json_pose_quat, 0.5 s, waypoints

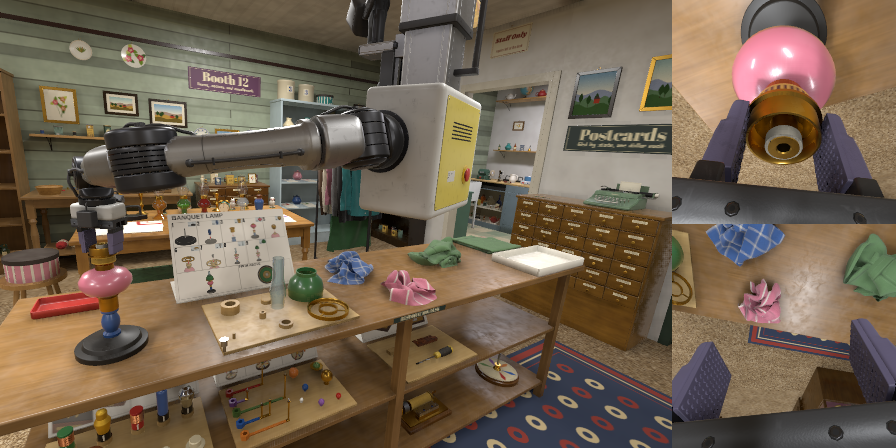R 351 -434 587, 0 0 -100, 0 -100 0, 94. L 556 516 264, 0 0 -100, -82 -58 0, 51. Base. Camera -319 811 524, 56 -80 -23, -81 -58 6
{"right": {"position": [0.351, -0.434, 0.587], "rotation": [0.000, 1.000, 0.001, 0.000], "gripper": 0.094}, "left": {"position": [0.556, 0.516, 0.264], "rotation": [0.000, 0.888, -0.460, -0.001], "gripper": 0.051}, "base": [0.000, 0.000, 0.000]}

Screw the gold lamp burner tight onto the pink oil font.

{"left": {"position": [0.557, 0.516, 0.260], "rotation": [0.001, 0.680, -0.733, -0.002], "gripper": 0.041}}
